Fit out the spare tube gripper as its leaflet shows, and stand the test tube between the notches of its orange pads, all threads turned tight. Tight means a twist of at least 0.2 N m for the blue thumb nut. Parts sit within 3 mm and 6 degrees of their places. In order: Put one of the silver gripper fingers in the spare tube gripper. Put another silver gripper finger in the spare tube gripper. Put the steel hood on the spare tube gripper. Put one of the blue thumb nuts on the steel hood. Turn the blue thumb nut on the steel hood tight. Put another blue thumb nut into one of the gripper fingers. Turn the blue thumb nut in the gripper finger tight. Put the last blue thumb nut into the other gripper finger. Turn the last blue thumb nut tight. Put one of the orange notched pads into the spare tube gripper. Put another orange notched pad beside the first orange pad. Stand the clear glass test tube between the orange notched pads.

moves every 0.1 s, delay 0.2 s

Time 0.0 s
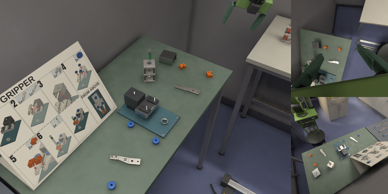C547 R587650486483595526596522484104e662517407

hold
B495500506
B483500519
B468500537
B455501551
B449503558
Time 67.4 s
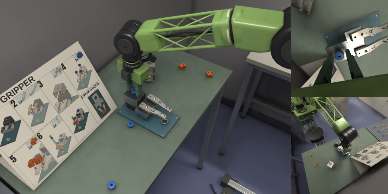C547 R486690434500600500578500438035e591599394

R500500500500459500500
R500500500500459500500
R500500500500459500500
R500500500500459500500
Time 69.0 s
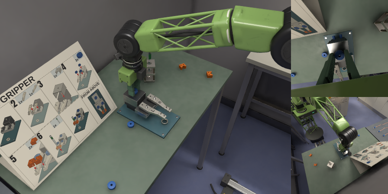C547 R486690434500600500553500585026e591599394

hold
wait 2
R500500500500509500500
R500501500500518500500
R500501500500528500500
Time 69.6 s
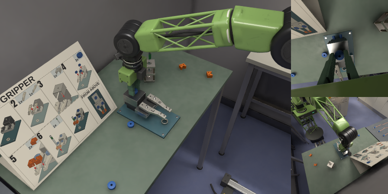C547 R486690434500600500553500585025e591599394

R500501500500537500500
R500501500500541500500
R500501500500541500500
R500501500500541500500
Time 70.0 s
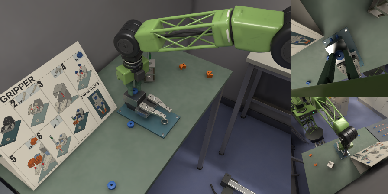C547 R486690434500600500581500558025e591599394

R500500500500541500500
R500500500500541500500
R500500500500541500500
R500500500500541500500
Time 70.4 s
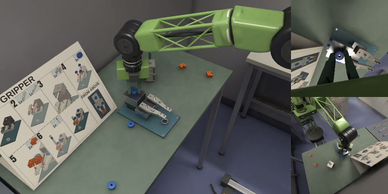C547 R486690434500600500600500509025e591599394

R500500500500541500500
R500500500500541500500
R500500500500541500500
R501500500500541500500
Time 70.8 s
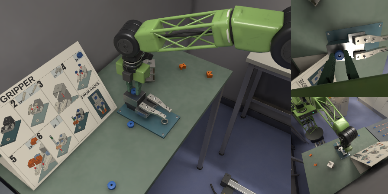C547 R486690434500600500583500444025e591599394

R501500500500541500500
R501500500500541500500
R501500500500542500500
R501500500500542500500
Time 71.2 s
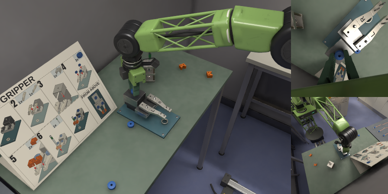C547 R486690434500600500543500410025e591599394

R501500500500541500500
R501500500500541500500
R501500500500541500500
R501500500500541500500
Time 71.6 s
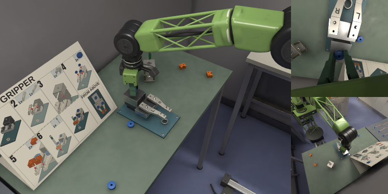C547 R486690434500600500476500403025e591599394

R501500499500541500500
R501500499500541500500
R501500499500541500500
R501500500499541500500
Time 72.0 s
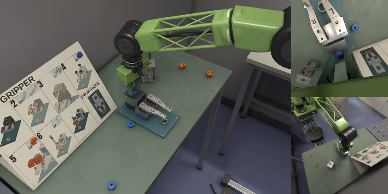C547 R486690434500600500430500429025e591599394

R501500499499541500500
R500500499500541500500
R500500499500541500500
R500500499500541500500
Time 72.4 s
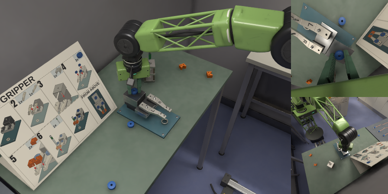C547 R486690434500600500401500489025e591599394

R500500499500541500500
R500500499499541500500
R500500500500541500500
R500500500500541500500
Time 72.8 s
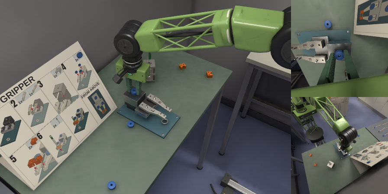C547 R486690434500600500412500548025e591599393

R500500499500541500500
R500500499500542500500
R500500499500542500500
R500500500500541500500
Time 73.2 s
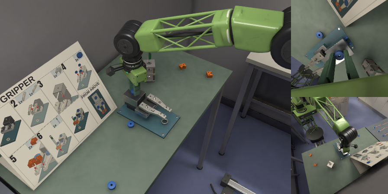C547 R486690434500600500448500586025e591599394

R500500500500536500510
R500500500500521500500
hold
hold
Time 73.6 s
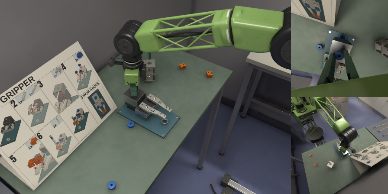C547 R486690434500600500506500600025e591600394

R500500500500497500500
R500500500500490500500
R500500500500481500500
R500500500500470500500
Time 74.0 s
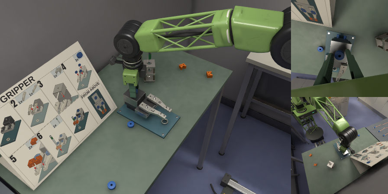C547 R486690434500600500517500599035e591600394

R500500500500462500500
R500500500500459500500
R500500500500459500500
R500500500500459500500
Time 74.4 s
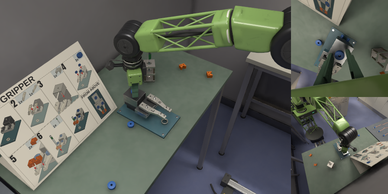C547 R486690434500600500476500597035e591599393

R500500500500459500500
R500500500500459500500
R500500500500459500500
R500500500500459500500
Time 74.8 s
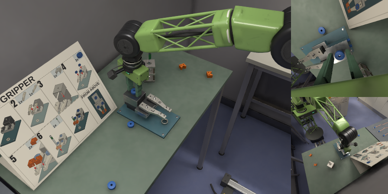C547 R486690434500600500425500566035e591599393

R500500500499459500500
R500500500499459500500
R500500500500459500500
R500500500500459500500
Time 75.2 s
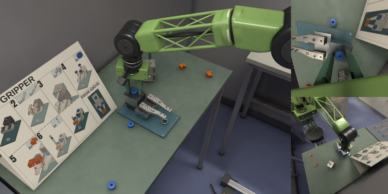C547 R486690434500600500401500511035e591599394

R500500500500459500500
R500501501500459500500
R500500500500459500500
R500500500500459500500
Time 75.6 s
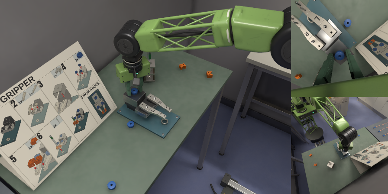C547 R486690434500600500412500453035e591599394

R500500500500459500500
R500500500500459500500
R500500500500459500500
R500500500500459500500
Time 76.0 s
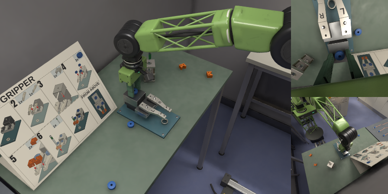C547 R486690434500600500448500414035e591600394

R500500500500459500500
R500500500500459500500
R500500500500459500500
R500500500500459500500
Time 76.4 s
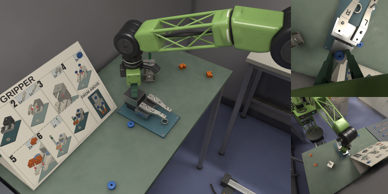C547 R486690434500600500514500401035e591600394

R500500500500459500500
R500500500500459500500
R500500500500459500500
R500500500500459500500
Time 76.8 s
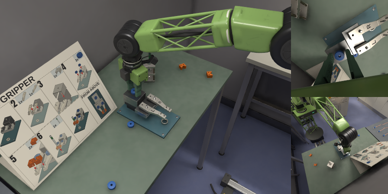C547 R486690434500600500568500427035e591600394

R500500500500459500500
R500500500500459501500
R500500500500459500500
R500500500500459500500
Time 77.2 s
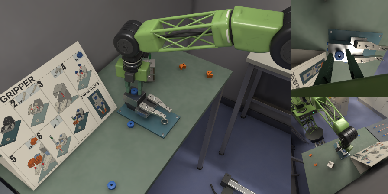C547 R486690434500600500596500471035e591600394

R499501500500459500500
R500500500500459500500
R500500500500459500500
R500500500500459500500
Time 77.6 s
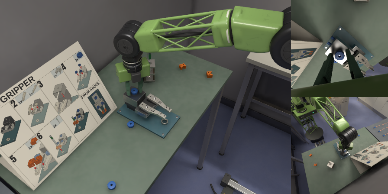C547 R486690434500600500595500531035e591600394

R500500500500467500500
R500500500500483500500
R500500500500495500500
hold
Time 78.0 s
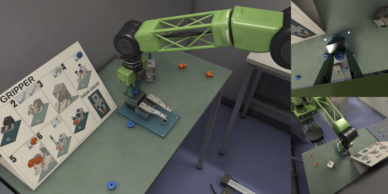C547 R486690434500600500561500579035e591600394

R500500500500500500465
hold
hold
hold
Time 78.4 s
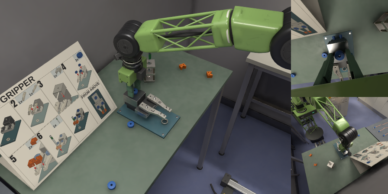C547 R486690434500600500553500585035e591600394

hold
hold
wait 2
R500500500500508500500
R500500500500518500500
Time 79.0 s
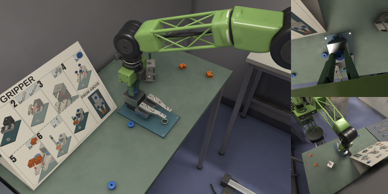C547 R486690434500600500553500585025e591600394

R500500500500529500500
R500500500500537500500
R500500500500540500500
R500500500500541500500
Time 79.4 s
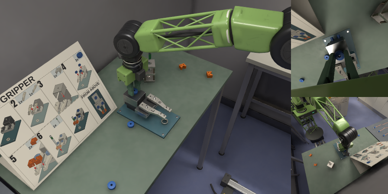C547 R486690434500600500572500569025e591600394

R500500500500541500500
R500500500500541500500
R500500500500541500500
R500500500500541500500
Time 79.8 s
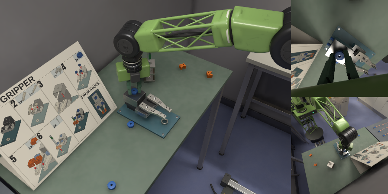C547 R486690434500600500597500523025e591600394

R500500500500541500500
R500500500500541500500
R500500500500541500500
R500500500500541500500
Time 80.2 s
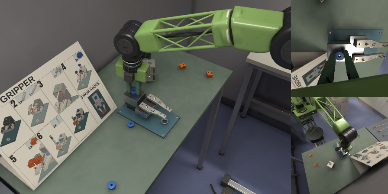C547 R486690434500600500590500457025e591600394

R500500500500541500500
R500500500500541500500
R500500500500541500500
R500500500500542500500
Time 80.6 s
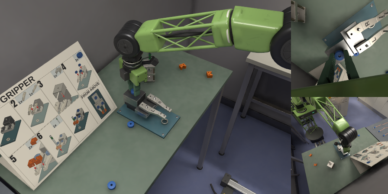C547 R486690434500600500556500417025e591600394

R500500500500542500500
R500500500500541500500
R500500500500541500500
R500500500500541500500
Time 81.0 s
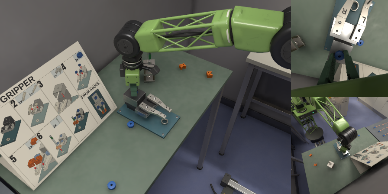C547 R486690434500600500490500400025e591599394

R500500500500541500500
R500500500500541500500
R500500500500541500500
R500500500500541500500
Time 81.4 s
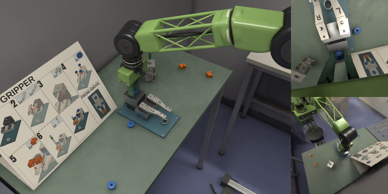C547 R486690434500600500435500424025e591599394

R500499500500541500500
R500499500500541500500
R500499500500541500500
R500499500500541500500
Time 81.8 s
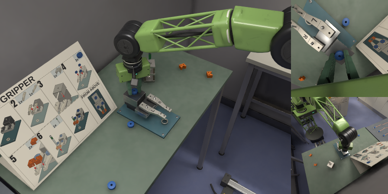C547 R486690434500600500406500467025e591599394

R500499500500541500500
R500499500500541500500
R500499500500541500500
R500499500500541500500
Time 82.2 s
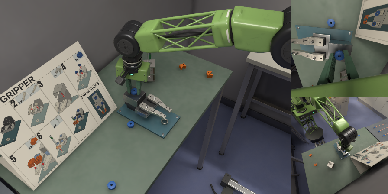C547 R486690434500600500404500527025e591599394

R500499500500541500500
R500499500500541500500
R500499500500542500500
R500499500500542500500
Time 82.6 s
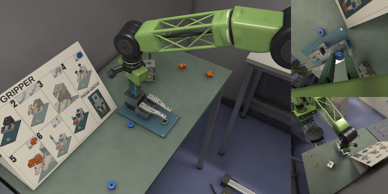C547 R486690434500600500442500581025e591600394

R500499500500541500500
R500499500500536500510
R500499500500521500500
hold
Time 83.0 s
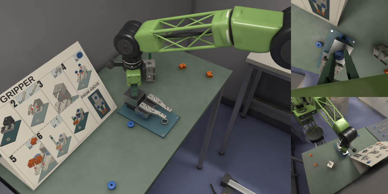C547 R486691434500600500499500600025e591600394

hold
R500501500500497500500
R500501500500490500500
R500501500500481500500
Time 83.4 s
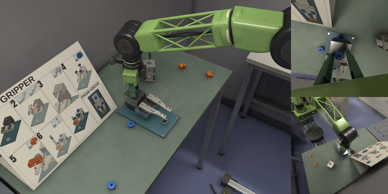C547 R486690434500600500518500598035e591600394

R500500500500470500500
R500500500500463500500
R500500500500460500500
R500500500500459500500
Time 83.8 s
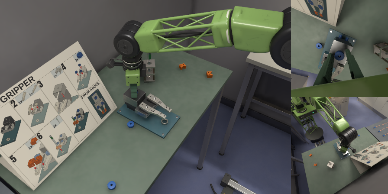C547 R486690434500600500491500600035e591600394

R500500500500459500500
R500500500500459500500
R500500500500459500500
R500500500500459500500
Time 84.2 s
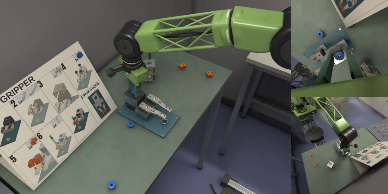C547 R486690434500600500436500577035e591600393

R500500500500459500500
R500500500500459500500
R501500500500459500500
R501500500500459500500
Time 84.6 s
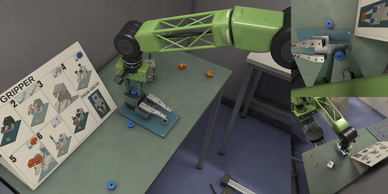C547 R486690434500600500404500527035e591599393

R500500500500460500500
R499500500500460500500
R500500500500459499500
R500500500500459499500
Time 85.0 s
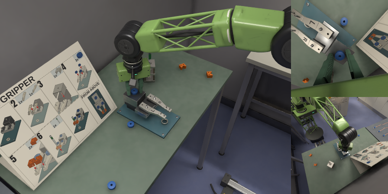C547 R486691434500600500403500474035e591599394

R500500500500459500500
R500500500500459500500
R500499500500459500500
R500500500500459500500
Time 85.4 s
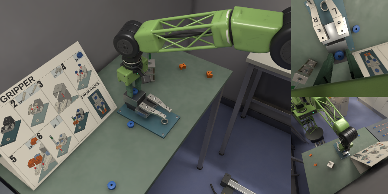C547 R486691434500600500441500419035e591600394

R500500500500459500500
R500500500500459500500
R500501500500459500500
R500500500500459500500
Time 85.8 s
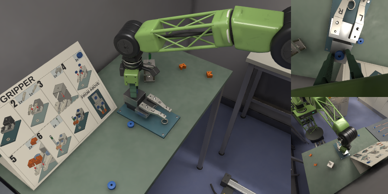C547 R486690434500600500497500400035e591600394

R500500500500460500500
R500500500500460500500
R500500500500459500500
R500500500500459500500
